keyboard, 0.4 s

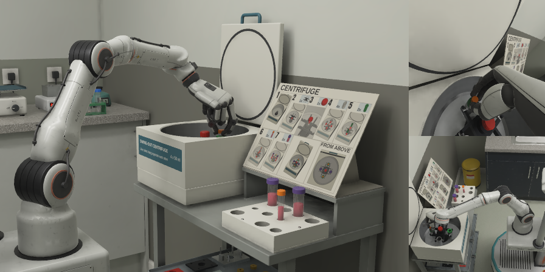R 56 335 1857, 10 97 21, 92 -1 -40, 13, tips 22 50 176, 34 84 178, 9 84 177, -14 61 79, -31 59 72. Base. Camera 531, 0 19 98, 100 0 0

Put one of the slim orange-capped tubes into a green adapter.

> thumb -1 -12 3 index 1 7 2 middle 0 7 2
